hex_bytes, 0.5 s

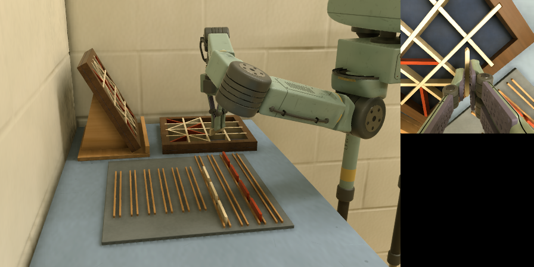R 52 386 1228, 2 100 -2, 80 -3 -61, 5. Base. Camera 1281, 0 32 95, 100 0 0

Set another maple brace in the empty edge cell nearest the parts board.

8217FC8517FD7FB825FFF800800800
